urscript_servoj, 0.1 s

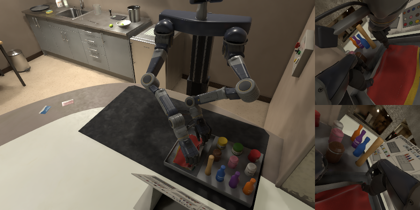R joints -7 61 -77 41 65 -27 -3, 618 159 65, 13 17 -98, 64 74 21, 15, tips 15 26 124, 16 67 125, 6 44 74, -10 40 66, -22 40 59. L joints 20 76 -124 95 35 -95 141, 473 165 63, 15 14 -98, -67 -71 -21, 15, tips 15 -26 124, 15 -68 126, 7 -44 74, -10 -40 66, -22 -39 60. Torso joints 790. Base. Camera 1199 239 989, -67 -31 -67, -39 92 -4
servoj([-0.1170, 1.0654, -1.3452, 0.7123, 1.1259, -0.4673, -0.0581]) # right
rq_move(216) # right
set_thumb([0.015, 0.026, 0.124]) # right
set_index([0.016, 0.067, 0.125]) # right
set_middle([0.006, 0.044, 0.074]) # right
set_ring([-0.010, 0.040, 0.066]) # right
set_little([-0.022, 0.040, 0.059]) # right
servoj([0.3428, 1.3226, -2.1679, 1.6631, 0.6157, -1.6614, 2.4661]) # left
rq_move(215) # left
set_thumb([0.015, -0.026, 0.124]) # left
set_index([0.015, -0.068, 0.126]) # left
set_middle([0.007, -0.044, 0.074]) # left
set_ring([-0.010, -0.040, 0.066]) # left
set_little([-0.022, -0.039, 0.060]) # left
set_torso([0.790])
set_base([0.000, 0.000, 0.0000])

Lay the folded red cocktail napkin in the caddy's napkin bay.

servoj([-0.0741, 1.0651, -1.3518, 0.7702, 1.1000, -0.4923, -0.0334]) # right
rq_move(215) # right
set_thumb([0.015, 0.025, 0.124]) # right
set_index([0.015, 0.068, 0.125]) # right
set_middle([0.006, 0.043, 0.073]) # right
set_little([-0.021, 0.040, 0.058]) # right
servoj([0.3238, 1.3285, -2.1400, 1.6709, 0.6327, -1.6908, 2.4593]) # left
rq_move(214) # left
set_middle([0.006, -0.044, 0.074]) # left
set_little([-0.021, -0.039, 0.060]) # left
